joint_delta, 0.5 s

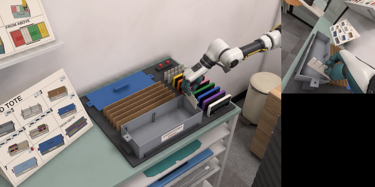R joints -18 61 120 48 -45 12, 412 -371 161, 10 3 -99, 95 30 10, 0, tips 15 42 123, 23 53 125, 6 53 125, -10 42 56, -22 42 51. Torso joints 435. Base. Camera 692 678 1106, -4 -74 -67, -100 7 -1

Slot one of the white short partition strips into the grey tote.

R512470494511485459500t506539476i496480489m499479487r500500500l500500500 B500500500
